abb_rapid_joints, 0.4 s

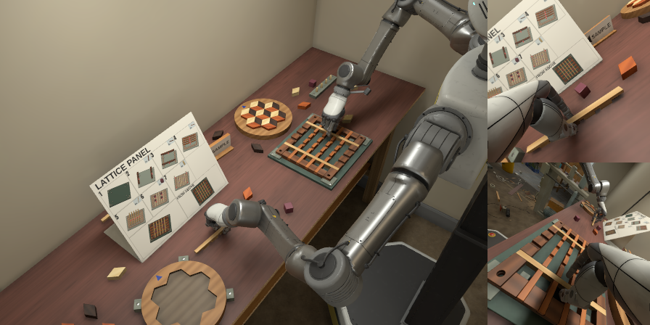R joints 84 53 -129 107 -7 8 68, 492 -121 842, 1 -1 -100, -2 100 -1, 14, tips 15 31 134, 16 74 135, 7 47 74, -11 43 68. L joints 2 71 -32 107 32 -35 44, 545 494 819, 6 -1 -100, -100 6 -6, 2, tips 16 -36 135, 17 -62 136, 7 -47 80, -11 -43 71. Torso joints 774. Base. Camera -44 1077 1966, 45 -54 -71, -78 -62 -2
T_ROB_R: MoveAbsJ [83.9,53.2,-129.4,107.1,-6.7,8.2,68.3], vmax, fine, tool0;
T_ROB_R: g_MoveTo 13.5;
T_ROB_R: Set_thumb [15.3,30.8,134.0];
T_ROB_R: Set_index [16.3,74.2,135.4];
T_ROB_R: Set_middle [7.0,46.9,73.5];
T_ROB_R: Set_ring [-10.8,43.2,67.6];
T_ROB_L: MoveAbsJ [2.1,70.6,-32.0,106.9,32.5,-35.1,44.1], vmax, fine, tool0;
T_ROB_L: g_MoveTo 1.9;
T_ROB_L: Set_thumb [16.1,-36.2,134.8];
T_ROB_L: Set_index [17.5,-61.6,136.2];
T_ROB_L: Set_middle [6.6,-47.0,80.2];
T_ROB_L: Set_ring [-10.6,-43.4,71.1];
Set_torso [773.8];
Set_base [0.0,0.0,0.0];

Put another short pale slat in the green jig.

T_ROB_R: MoveAbsJ [89.0,61.4,-132.7,109.9,-7.9,14.8,67.0], vmax, fine, tool0;
T_ROB_R: g_MoveTo 10.4;
T_ROB_R: Set_thumb [15.3,31.8,134.0];
T_ROB_R: Set_index [16.3,70.2,135.4];
T_ROB_R: Set_middle [7.1,46.6,79.4];
T_ROB_R: Set_ring [-10.8,43.0,71.4];
T_ROB_L: MoveAbsJ [2.1,72.7,-31.1,109.3,33.8,-36.4,44.9], vmax, fine, tool0;
T_ROB_L: g_MoveTo 0.0;
T_ROB_L: Set_thumb [22.3,-80.1,110.2];
T_ROB_L: Set_index [26.8,-19.0,108.4];
T_ROB_L: Set_middle [6.6,-47.0,75.6];
T_ROB_L: Set_ring [-10.6,-43.4,68.0];
